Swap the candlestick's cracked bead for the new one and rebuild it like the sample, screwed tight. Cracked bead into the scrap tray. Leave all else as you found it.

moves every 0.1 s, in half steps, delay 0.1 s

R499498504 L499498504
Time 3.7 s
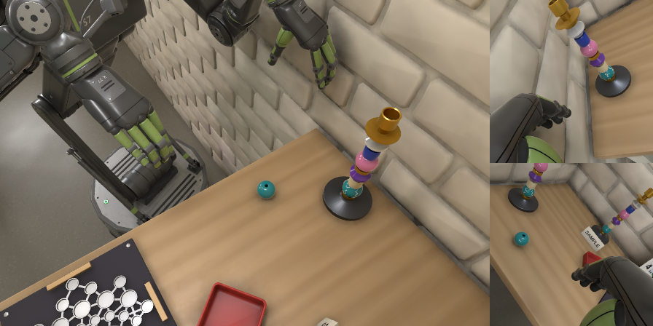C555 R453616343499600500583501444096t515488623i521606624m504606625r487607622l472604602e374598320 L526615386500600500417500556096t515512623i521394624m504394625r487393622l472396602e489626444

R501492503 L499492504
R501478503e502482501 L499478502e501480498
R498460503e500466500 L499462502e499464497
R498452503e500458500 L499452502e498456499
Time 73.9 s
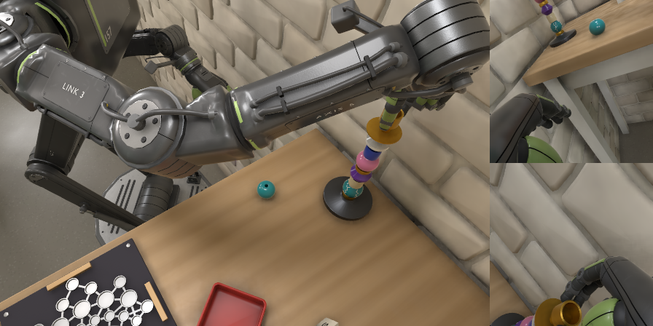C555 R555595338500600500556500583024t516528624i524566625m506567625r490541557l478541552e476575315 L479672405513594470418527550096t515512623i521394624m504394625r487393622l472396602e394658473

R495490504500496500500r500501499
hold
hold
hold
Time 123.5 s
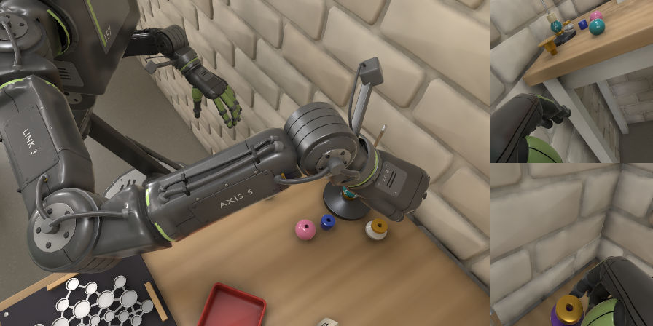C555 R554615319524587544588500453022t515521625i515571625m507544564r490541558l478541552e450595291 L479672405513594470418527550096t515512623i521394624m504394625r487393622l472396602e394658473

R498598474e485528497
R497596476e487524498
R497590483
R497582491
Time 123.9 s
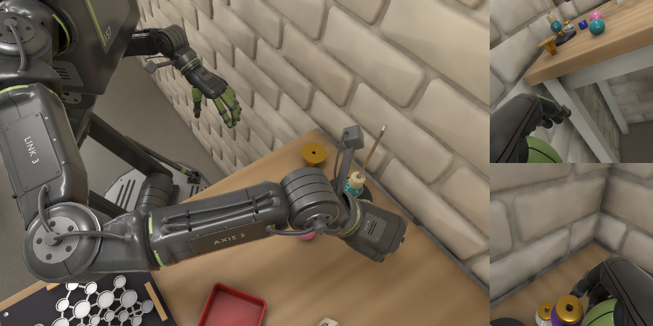C555 R554637313524587544588500453022t515521625i515571625m507544564r490541558l478541552e446602290 L479672405513594470418527550096t515512623i521394624m504394625r487393622l472396602e394658473

R498566496
R497544501
R498520503
hold
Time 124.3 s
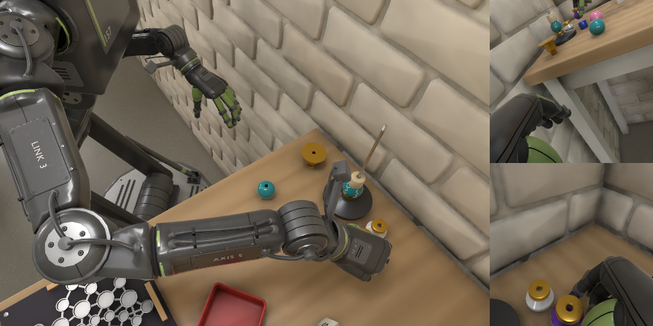C555 R554652311524586544588500453022t515521625i515571625m507544564r490541558l478541552e445607291 L479672405513594470418527550096t515512623i521394624m504394625r487393622l472396602e394658473

hold
R499508502
R498520503
R498522503
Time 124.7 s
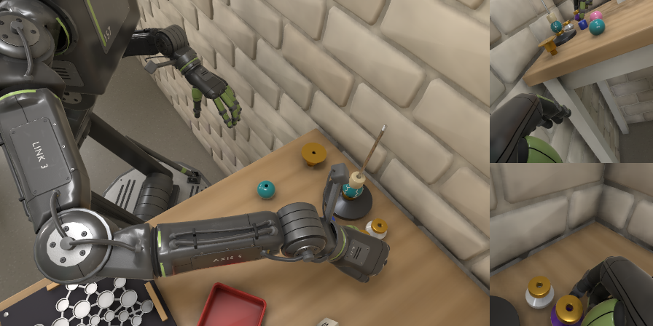C555 R554654311524586544588500452022t515521625i515571625m507544564r490541558l478541552e445608292 L479672405513594470418527550096t515512623i521394624m504394625r487393622l472396602e394658473

R498514503t500506499i500494499r500501499
R498506503t500502500i500498500r500501500
R496502502t500499500i500501500r500499500
Rt500497500i500503500r500499500
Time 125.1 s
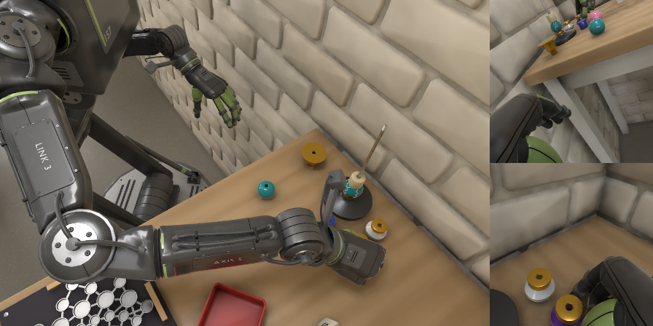C555 R554658311524586544588500453022t515521625i515571625m507544564r490542558l478541552e445609292 L479672405513594470418527551096t515512623i521394624m504394625r487393622l472396602e394658473

Rt500495500i500505500
Rt500492500i501508500m500499504r500500502l501498502
Ri500508500m500500506l501498503
Rt499495500i500506500m500500506r500499506l500499505
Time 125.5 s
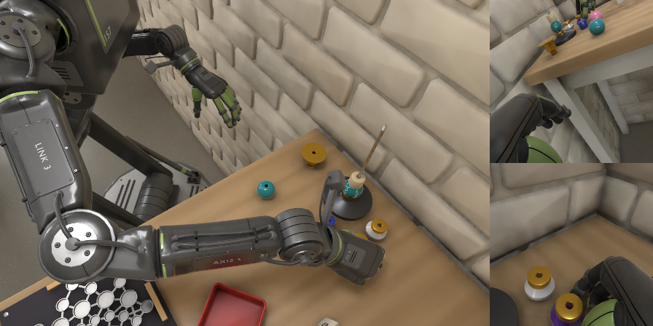C555 R554658311524586544588500452029t516516625i515577625m507544565r490541558l478540553e445610292 L479672405513594470418527550096t515512623i521394624m504394625r487393622l472396602e394658473

Rt499497499i500501500m500500505l500500504
R497490498i500499500m500500504r500500504l500500503
R494478491t500501500i500499500r500500503l500500502
R490454493t500508500i500495500m499500500r500500501
